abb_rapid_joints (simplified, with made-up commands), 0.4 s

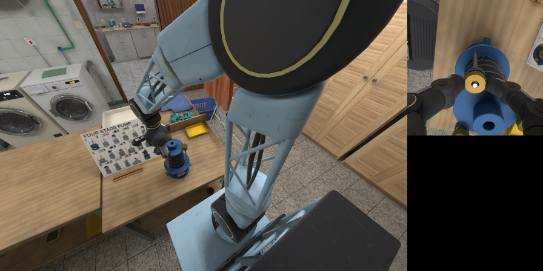R joints -7 0 11 131 0 49 13, 460 129 1073, -1 0 -100, 100 9 -1, 26, tips 0 -26 175, 30 96 176, 0 23 178, -30 95 176. Torso joints 480. Base. Camera 8 162 1631, 58 -35 -73, -51 -86 0
MoveAbsJ [-7.1,0.4,10.8,130.6,-0.1,49.5,12.7], v10, fine, tool0;
g_MoveTo 25.8;
Set_thumb [0.0,-25.8,175.4];
Set_index [30.3,96.2,175.9];
Set_middle [0.0,23.3,177.6];
Set_ring [-30.3,94.5,176.1];
Set_torso [480.1];
Set_base [0.0,0.0,0.0];

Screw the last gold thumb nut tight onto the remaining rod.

MoveAbsJ [-7.2,0.5,11.0,130.6,-0.4,49.4,-7.8], v10, fine, tool0;
g_MoveTo 29.6;
Set_thumb [0.0,-28.8,175.4];
Set_index [30.3,96.1,175.8];
Set_middle [0.0,25.0,176.6];
Set_ring [-30.3,95.2,175.2];
